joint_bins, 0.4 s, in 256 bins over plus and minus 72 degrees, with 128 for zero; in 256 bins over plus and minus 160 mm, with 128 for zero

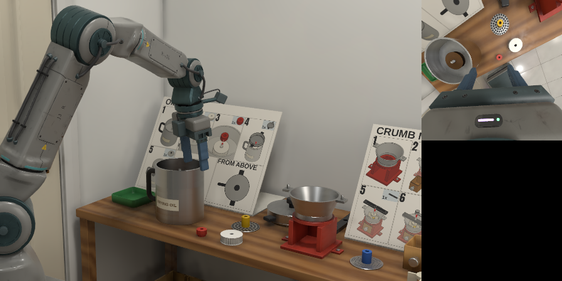R joints 44 22 37 97 -17 58 -151, 560 -139 187, 14 -6 -99, -50 -86 -2, 70. Torso joints 444. Camera -786 -906 618, 86 46 -24, 48 -88 1

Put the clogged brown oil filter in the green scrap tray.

117 117 127 144 111 93 141 163 128
